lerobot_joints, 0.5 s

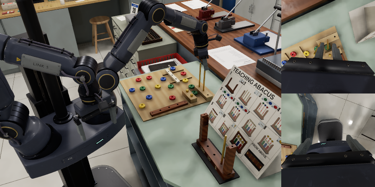R joints -56 22 -10 107 -11 67 52, 308 16 1040, 0 0 -100, 0 -100 0, 110. L joints 64 27 -24 73 19 54 -50, 179 742 927, 15 14 -98, 67 -74 0, 24. Torso joints 505. Base. Camera 927 -244 1613, -67 48 -57, 63 77 -9
{"right_j1.pos": -55.8, "right_j2.pos": 21.8, "right_j3.pos": -9.8, "right_j4.pos": 106.7, "right_j5.pos": -11.0, "right_j6.pos": 66.8, "right_j7.pos": 51.9, "right_grip.pos": 100, "left_j1.pos": 64.1, "left_j2.pos": 26.7, "left_j3.pos": -23.5, "left_j4.pos": 73.1, "left_j5.pos": 19.5, "left_j6.pos": 53.8, "left_j7.pos": -49.6, "left_grip.pos": 22, "t1.pos": 504.7, "forward.pos": 0.0, "left.pos": 0.0, "turn_left.pos": 0.0}

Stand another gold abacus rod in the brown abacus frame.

{"right_j1.pos": -55.8, "right_j2.pos": 21.8, "right_j3.pos": -9.8, "right_j4.pos": 106.7, "right_j5.pos": -11.0, "right_j6.pos": 66.8, "right_j7.pos": 51.9, "right_grip.pos": 100, "left_j1.pos": 64.7, "left_j2.pos": 28.1, "left_j3.pos": -23.0, "left_j4.pos": 73.9, "left_j5.pos": 20.2, "left_j6.pos": 51.8, "left_j7.pos": -50.4, "left_grip.pos": 0, "t1.pos": 504.7, "forward.pos": 0.0, "left.pos": 0.0, "turn_left.pos": 0.0}
